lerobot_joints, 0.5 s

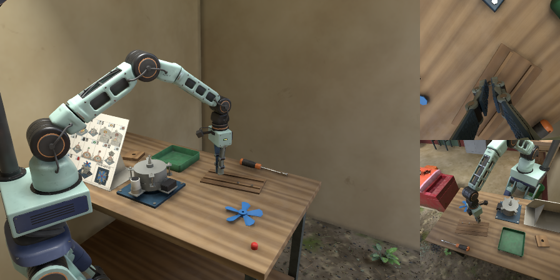R joints 2 54 1 72 -1 53 8, 644 -22 71, 0 0 -100, 17 98 0, 9. Torso joints 392. Base. Camera -111 -1040 742, 52 76 -39, 82 -57 0
{"j1.pos": 2.4, "j2.pos": 54.0, "j3.pos": 0.6, "j4.pos": 72.4, "j5.pos": -0.6, "j6.pos": 53.4, "j7.pos": 8.2, "grip.pos": 7, "t1.pos": 391.9, "forward.pos": 0.0, "left.pos": 0.0, "turn_left.pos": 0.0}

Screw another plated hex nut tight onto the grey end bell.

{"j1.pos": 8.3, "j2.pos": 44.5, "j3.pos": 12.8, "j4.pos": 86.6, "j5.pos": -11.6, "j6.pos": 50.3, "j7.pos": -26.9, "grip.pos": 5, "t1.pos": 392.4, "forward.pos": 0.0, "left.pos": 0.0, "turn_left.pos": 0.0}
